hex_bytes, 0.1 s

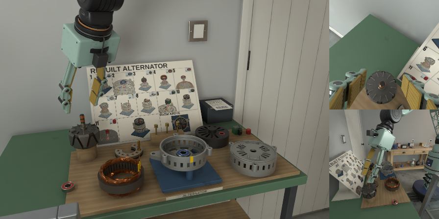R -259 261 763, -34 88 33, 71 1 71, 80. Camera 470, -1 36 93, 100 2 0

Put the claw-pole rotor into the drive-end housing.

7A97F989F7F98097FD530
